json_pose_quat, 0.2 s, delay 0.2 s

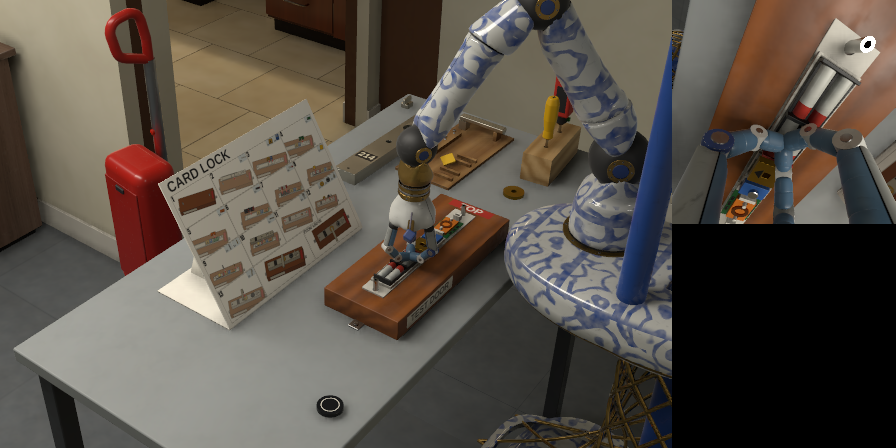R 344 247 64, 1 0 -100, 100 1 1, 0, tips 0 -7 133, 7 3 133, -6 3 133. Base. Camera -456 1498 1151, 51 -65 -56, -79 -62 0
{"arm": {"position": [0.344, 0.247, 0.064], "rotation": [0.005, 0.703, 0.711, 0.002], "gripper": 0.000, "thumb": [0.000, -0.007, 0.133], "index": [0.007, 0.003, 0.133], "middle": [-0.006, 0.003, 0.133]}, "base": [0.000, 0.000, 0.000]}

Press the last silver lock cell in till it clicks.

{"arm": {"position": [0.343, 0.246, 0.076], "rotation": [0.005, 0.703, 0.712, 0.001], "gripper": 0.006, "thumb": [0.000, -0.013, 0.133], "index": [0.011, 0.007, 0.132], "middle": [-0.011, 0.006, 0.132]}}
